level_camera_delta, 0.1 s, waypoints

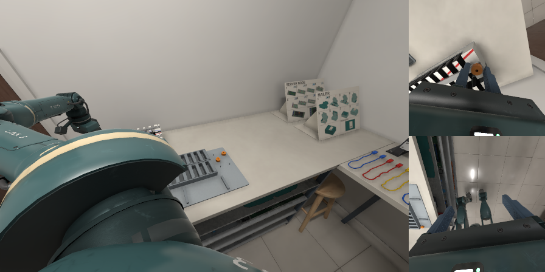R 370 226 29, 0 100 0, 59 0 -81, 110. L -500 402 487, 0 100 0, -93 0 36, 31. Base. Head 54 36. Camera 539, 0 59 81, 100 0 0

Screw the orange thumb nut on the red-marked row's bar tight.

R500499500 L500500500500501500469 B501500500 E499500
